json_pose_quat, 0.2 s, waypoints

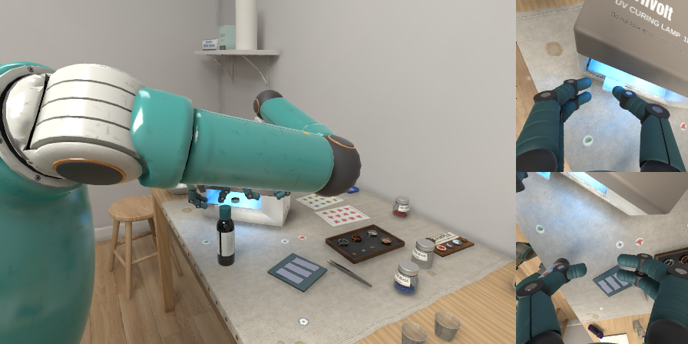R 514 -268 887, 0 0 -100, 61 -79 0, 39, tips 0 -29 130, 12 27 131, -12 27 131. L 545 -91 837, 55 6 -83, 38 -91 19, 30, tips 0 24 146, 12 -23 147, -12 -23 147. Base. Camera -203 -515 1226, 88 34 -33, 36 -93 1
{"right": {"position": [0.514, -0.268, 0.887], "rotation": [0.001, 0.947, 0.322, -0.001], "gripper": 0.039, "thumb": [0.000, -0.029, 0.130], "index": [0.012, 0.027, 0.131], "middle": [-0.012, 0.027, 0.131]}, "left": {"position": [0.545, -0.091, 0.837], "rotation": [0.035, 0.932, 0.215, 0.289], "gripper": 0.030, "thumb": [0.000, 0.024, 0.146], "index": [0.012, -0.023, 0.147], "middle": [-0.012, -0.023, 0.147]}, "base": [0.000, 0.000, 0.000]}

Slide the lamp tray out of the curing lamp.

{"right": {"rotation": [-0.003, 0.947, 0.322, -0.001], "index": [0.012, 0.028, 0.131]}, "left": {"position": [0.552, -0.090, 0.822], "rotation": [0.035, 0.932, 0.216, 0.289], "index": [0.012, -0.023, 0.146], "middle": [-0.012, -0.023, 0.146]}}
